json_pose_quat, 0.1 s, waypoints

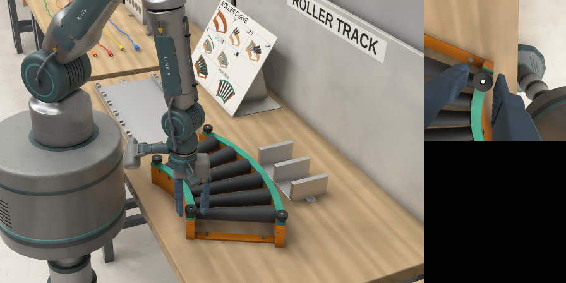R 167 -320 936, 0 1 -100, -81 59 0, 41. Base. Camera -534 -1235 1838, 56 65 -52, 77 -64 3
{"arm": {"position": [0.167, -0.320, 0.936], "rotation": [0.003, -0.453, 0.892, 0.002], "gripper": 0.041}, "base": [0.000, 0.000, 0.000]}

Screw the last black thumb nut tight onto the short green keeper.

{"arm": {"position": [0.167, -0.329, 0.935], "rotation": [0.003, -0.661, 0.750, 0.003]}, "base": [0.000, -0.001, 0.000]}
